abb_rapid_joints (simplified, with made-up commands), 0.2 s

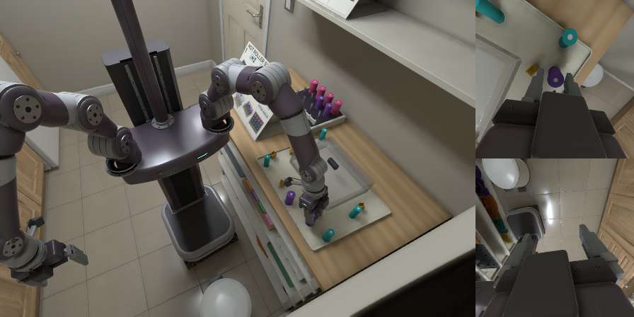R joints 43 14 19 106 0 40 -43, 323 -433 142, 0 0 -100, 0 -100 0, 94. L joints 14 30 29 84 0 20 0, 537 307 65, 29 7 -96, 24 -97 0, 42. Torso joints 719. Base. Camera 705 -101 840, -53 31 -79, 51 86 0
T_ROB_R: MoveAbsJ [43.0,14.3,19.0,106.2,0.0,40.5,-43.0], v10, fine, tool0;
T_ROB_R: g_MoveTo 94.0;
T_ROB_L: MoveAbsJ [14.0,29.6,29.2,83.8,0.1,20.1,-0.1], v10, fine, tool0;
T_ROB_L: g_MoveTo 42.3;
Set_torso [719.3];
Set_base [0.0,0.0,0.0];

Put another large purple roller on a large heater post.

T_ROB_L: MoveAbsJ [13.9,30.3,29.7,83.6,0.0,19.0,0.1], v40, fine, tool0;
